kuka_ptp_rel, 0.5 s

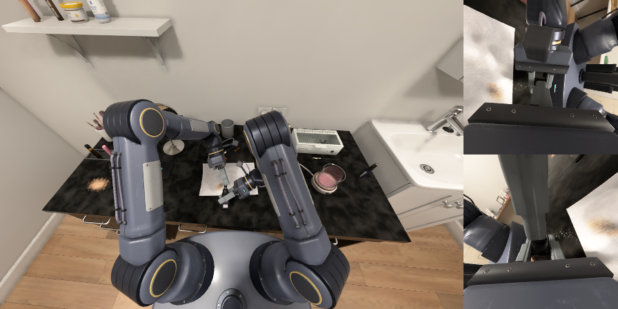R joints -36 65 -40 116 80 85 59, 306 43 74, -37 85 -38, 70 0 -71, 32. L joints -18 49 -5 90 16 82 110, 358 24 126, -67 -31 -67, -71 0 71, 0. Torso joints 443. Head 0 52. Camera 48 0 710, 62 0 -79, 0 -100 0

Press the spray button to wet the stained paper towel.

R: GRIP(0.0)
L: PTP_REL {A1 -0.01, A2 0.03, A3 -0.08, A4 1.61, A5 0.09, A6 -1.56, A7 -0.53}
L: GRIP(0.5)
